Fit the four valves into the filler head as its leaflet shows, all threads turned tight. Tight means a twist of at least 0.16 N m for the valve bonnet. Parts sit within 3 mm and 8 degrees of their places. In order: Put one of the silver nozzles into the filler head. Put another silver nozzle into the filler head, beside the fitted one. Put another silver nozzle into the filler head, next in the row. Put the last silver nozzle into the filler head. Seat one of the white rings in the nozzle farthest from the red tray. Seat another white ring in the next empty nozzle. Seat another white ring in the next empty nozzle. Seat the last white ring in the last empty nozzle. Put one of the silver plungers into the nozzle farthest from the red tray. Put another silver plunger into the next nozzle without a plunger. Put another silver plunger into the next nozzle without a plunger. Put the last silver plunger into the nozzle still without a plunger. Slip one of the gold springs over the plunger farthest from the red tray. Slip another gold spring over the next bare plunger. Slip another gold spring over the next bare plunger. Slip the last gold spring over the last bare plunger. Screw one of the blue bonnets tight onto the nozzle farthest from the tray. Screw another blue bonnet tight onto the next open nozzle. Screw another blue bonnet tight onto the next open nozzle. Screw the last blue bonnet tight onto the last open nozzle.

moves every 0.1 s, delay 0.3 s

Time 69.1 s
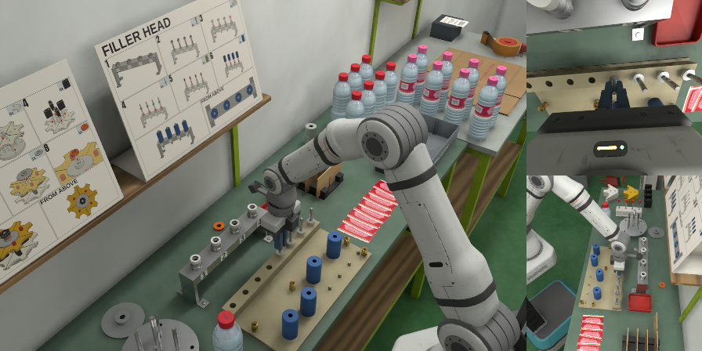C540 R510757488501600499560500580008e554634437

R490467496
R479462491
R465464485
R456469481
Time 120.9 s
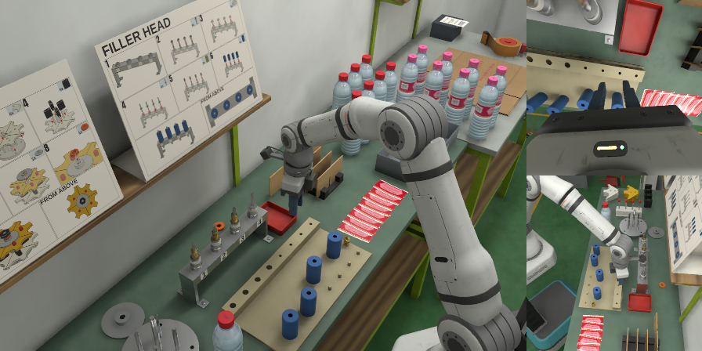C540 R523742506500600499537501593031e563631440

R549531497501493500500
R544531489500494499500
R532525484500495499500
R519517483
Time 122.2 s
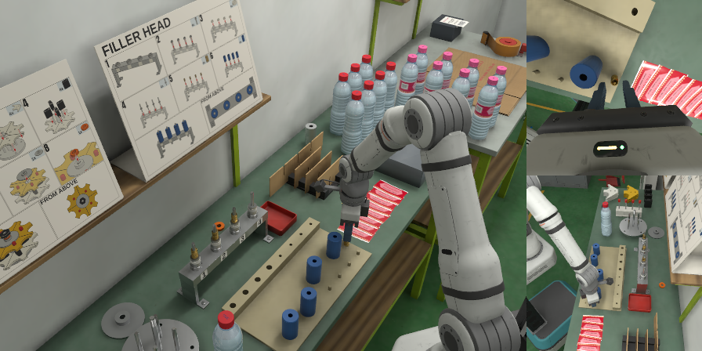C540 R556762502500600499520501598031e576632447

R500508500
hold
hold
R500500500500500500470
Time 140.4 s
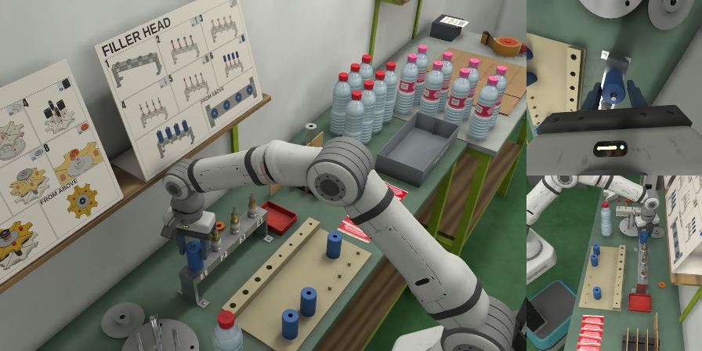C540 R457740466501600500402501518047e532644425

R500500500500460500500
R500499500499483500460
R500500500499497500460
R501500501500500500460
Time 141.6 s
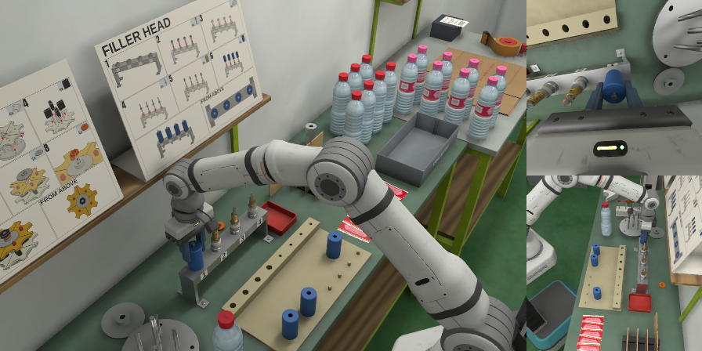C540 R457740466501600500434500425037e532644425

R500499500500565500500
R500499500500565500500
R499499500500565500500
R499500500500565500500
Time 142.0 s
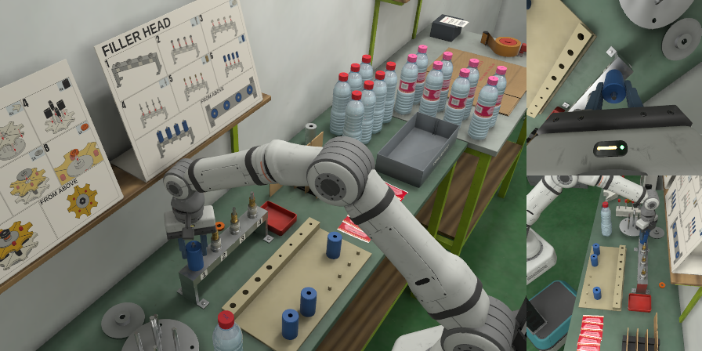C540 R457740466501600499400501492037e532644425

R499499500500565500500
R499499500500565500500
R499499500500565500500
R498500500500564500500
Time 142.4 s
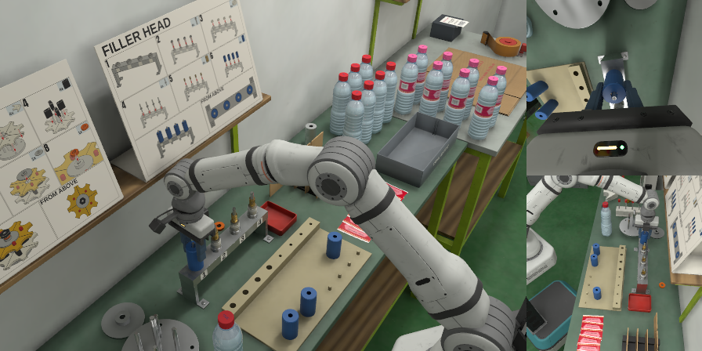C540 R457740466501600499424501565037e532644425

R498500501500564500500
R498499501500565500500
R499499501500565500500
R499499501500565500500
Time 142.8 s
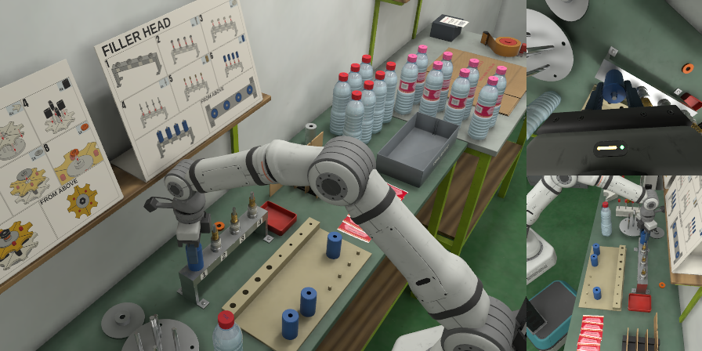C540 R457740466500600500514500599037e532643425

R499499501500565500500
R499499502500565500500
R499499502500565500500
R499499502500565500500
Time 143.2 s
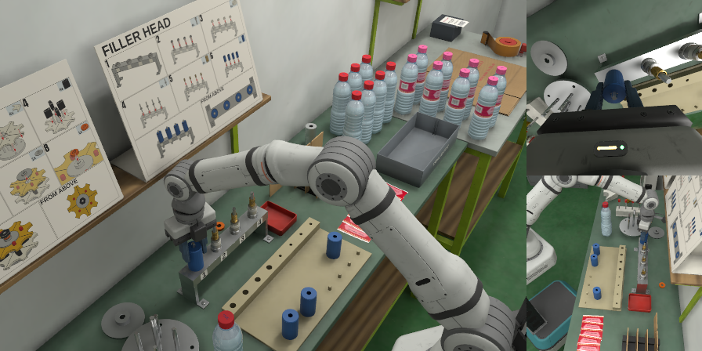C540 R457740466500600500586500551037e532643425

R500499502500565500500
R500500502500565500500
R500499502500565500500
R500499501500565500500
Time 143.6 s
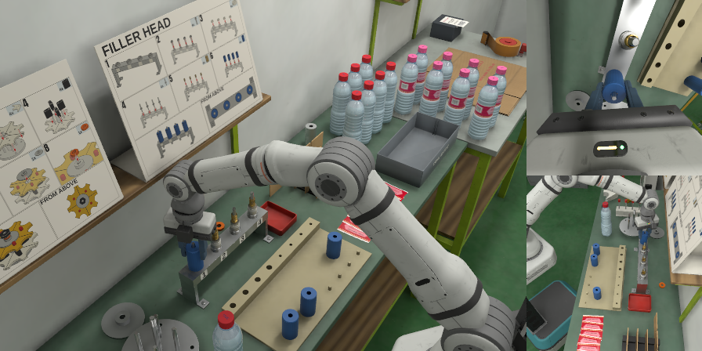C540 R457740466501600500594499465037e532644425

R501500501500565500500
R501500501500560500500
R501499501500540500500
hold
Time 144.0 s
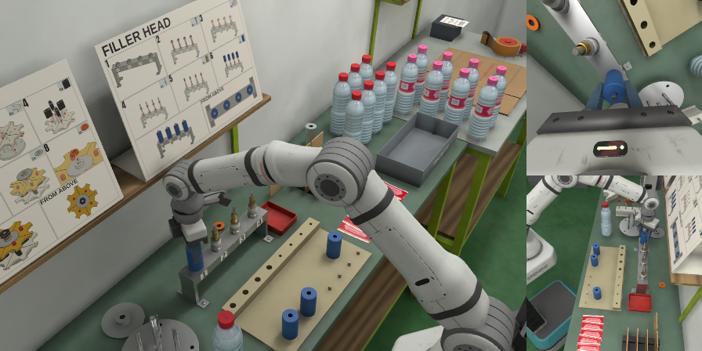C540 R457740466501600500531500405037e532644425

R501499500500503500500
hold
hold
R501499500500500500510
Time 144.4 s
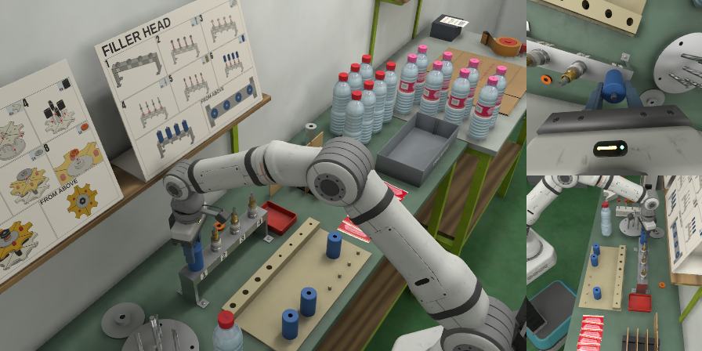C540 R457740466501600500474500403037e532644425

hold
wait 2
R500500500
hold
R500500500500486500500
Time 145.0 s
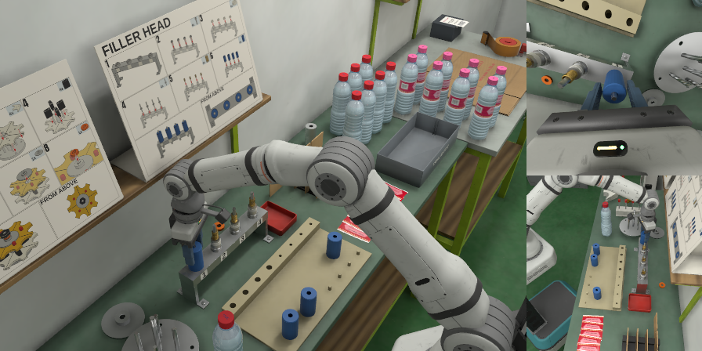C540 R457740466501600500474500404047e532644425

R500500500500463500500
R500500500500444500500
R500500500500436500500
R500500500500435500500
R500500500500435500500
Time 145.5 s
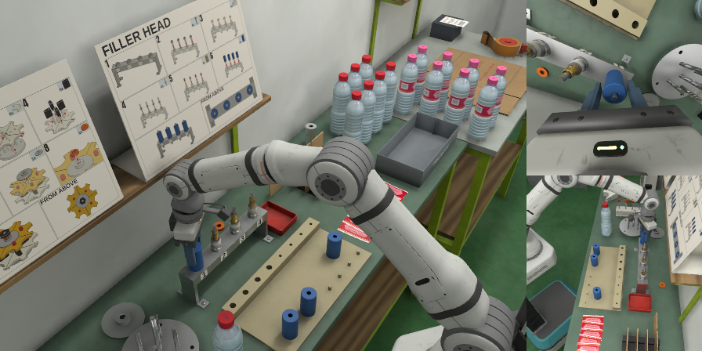C540 R457740466501600500495500400047e532644425

R500500500500435500500
R500499500500435500500
R500499500499435500500
R500500500499436500500
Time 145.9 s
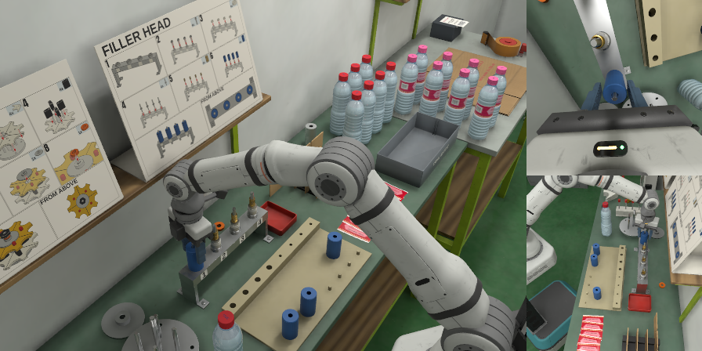C540 R457740466501600500574500433047e532644425

R500500500500436500500
R500500500500435500500
R501499500500435500500
R501500500500435500500
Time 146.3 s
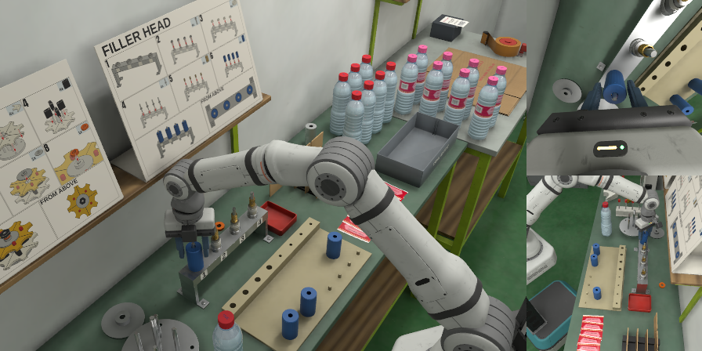C540 R457740466501600499599500516047e532644426

R500500500500435500500
R500500500500435500500
R500500500500435500500
R500500500500435500500
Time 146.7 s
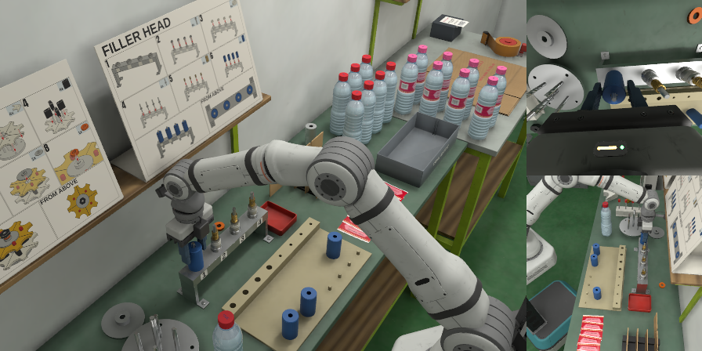C540 R457740466501600499549500587047e532644425

R500499500500435500500
R500500500500436500500
R500500500500436500500
R500500500500435500500
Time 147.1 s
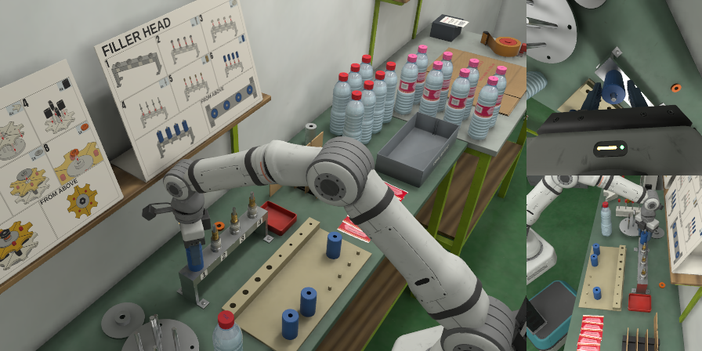C540 R457740466501600499473501596047e532644425

R500499500500435501500
R500500500500435501500
R501499500500435500500
R500500500500435500500
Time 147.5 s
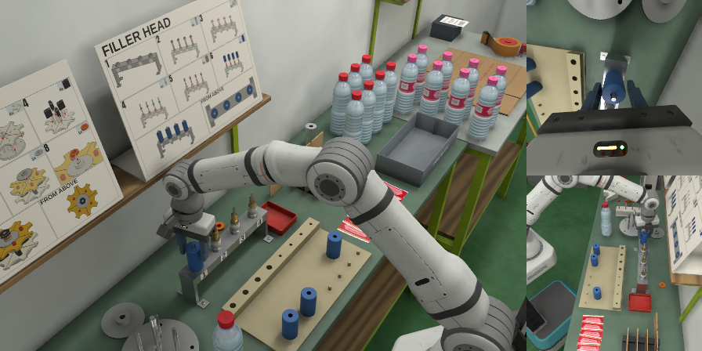C540 R457740466501600500404501528047e531644425

R500500500500449500500
R500500500500473500500
R500499500500492500460
R500500500500499500460
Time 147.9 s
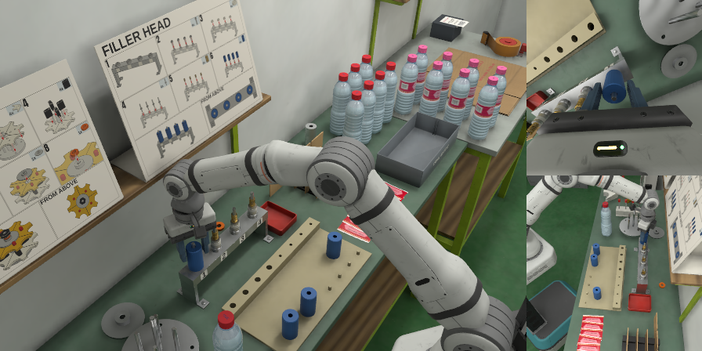C540 R457740466501600500418500443047e532644425

R500500500500500500460
R501500500500500500461
hold
hold
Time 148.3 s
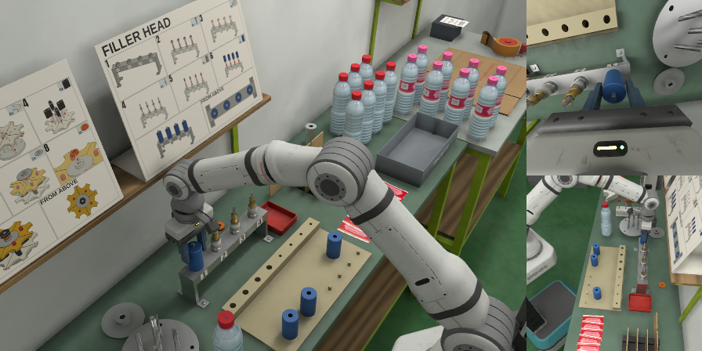C540 R457740466501600500434500425043e532644425

R500500500500514500500
R500500500500538500500
R500500500500557500500
R500500500500563500500
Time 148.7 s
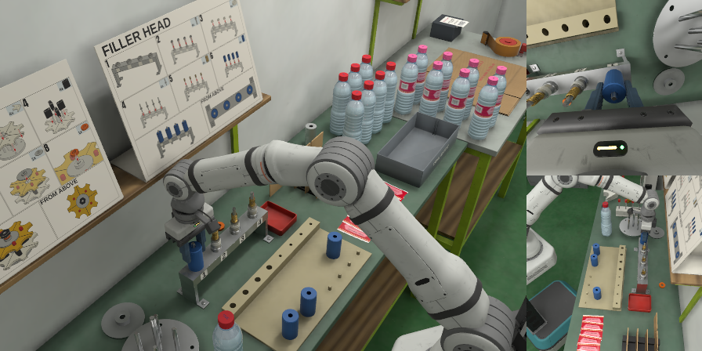C540 R457740466501600500434500425037e532644425

R500500500500564500500
R500500499500565500500
R499500499500565500500
R499500500500565500500
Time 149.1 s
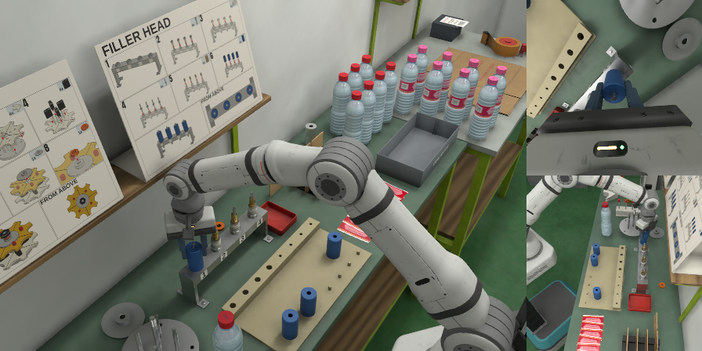C540 R457740466501600500400501491037e532644425

R499500500500565500500
R499500500500565500500
R499500500500565500500
R498500500500565500500
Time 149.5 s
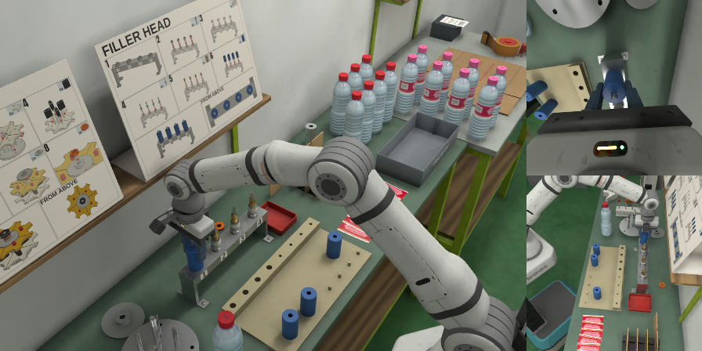C540 R457740466501600500431501572037e532644425

R498500500500565500500
R498500501500565500500
R498500501500565500500
R499500501500565500500
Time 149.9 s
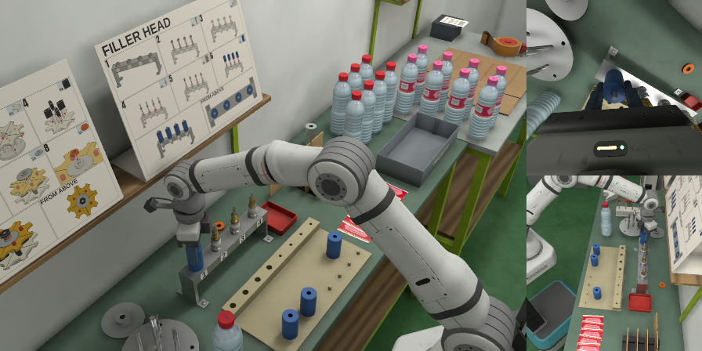C540 R457740466501600500514500599037e532644425

R499500501500564500500
R499500502500564500500
R499500502500565500500
R499500502500565500500
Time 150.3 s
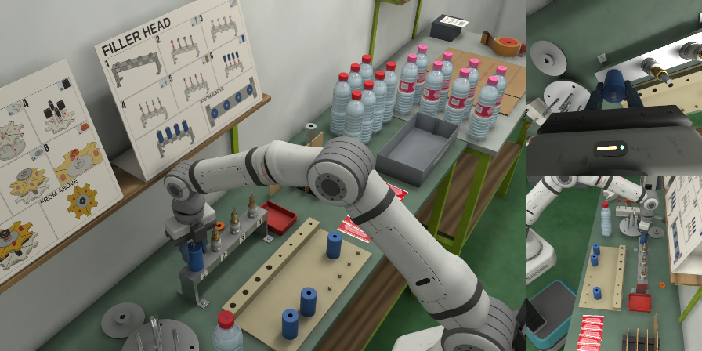C540 R457740466501600500580500560037e532644425

R500500502500565500500
R500500502500565500500
R500500502500565500500
R500500502500565500500
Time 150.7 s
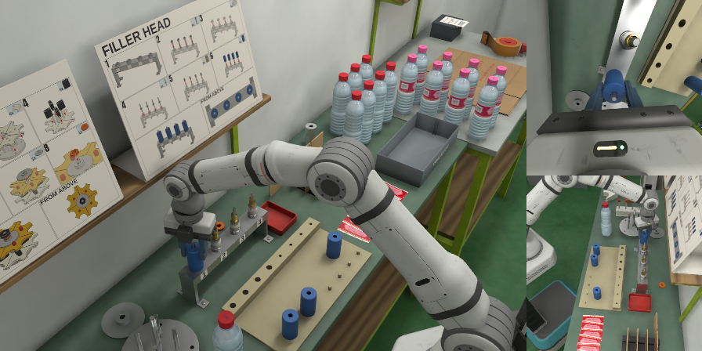C540 R457741465500600500594499465037e532644425

R501500501500565500500
R501500501500565500500
R501500501500552500500
R501500501500528500500
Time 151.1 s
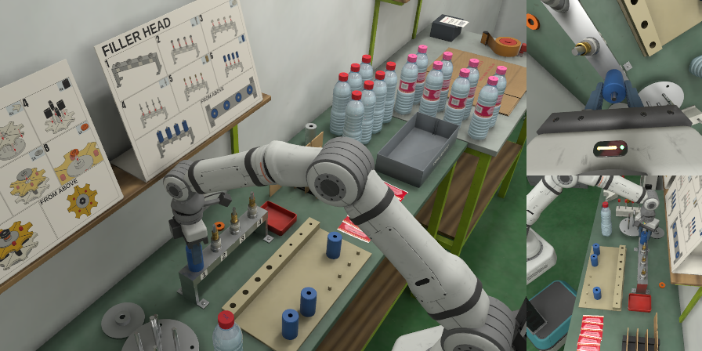C540 R457741466500600500531500405037e531644425

hold
hold
hold
R501500500500499500510
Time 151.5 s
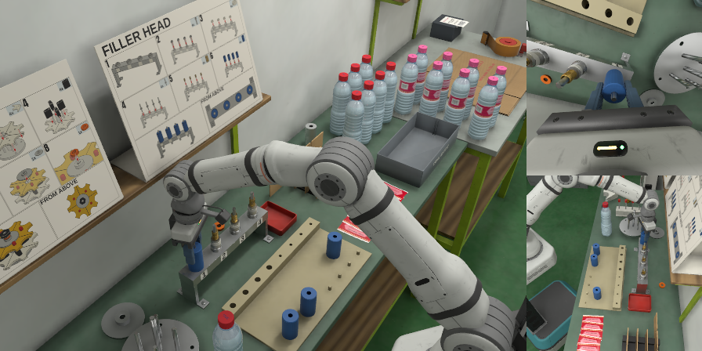C540 R457741466500600500474500404037e532644425

hold
hold
R500499500500500500500
R500500500500487500500
R500500500500463500500
